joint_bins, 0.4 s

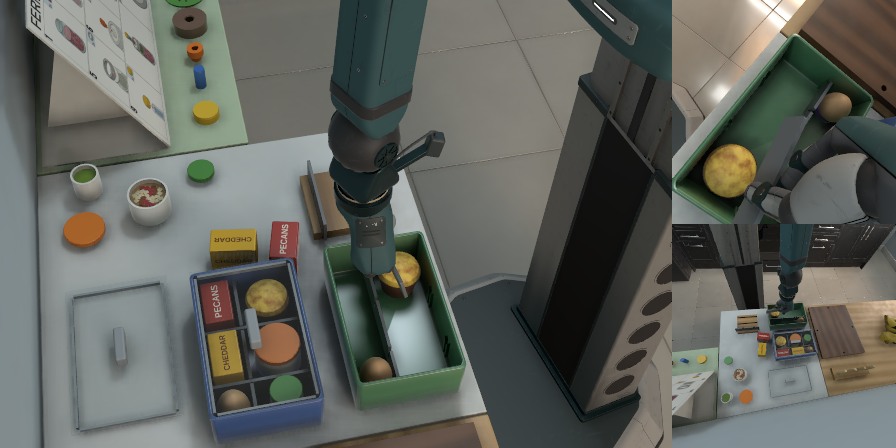R joints -17 61 113 7 -57, 407 84 113, -18 -58 -79, 22 76 -61, 0, tips 36 47 121, 21 46 121, 6 38 69. Torso joints 942. Camera 725 746 1076, -24 -57 -78, -93 38 0

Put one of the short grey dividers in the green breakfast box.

119 128 129 126 78 0 128 128 128 128 128 128 128 128 128 128
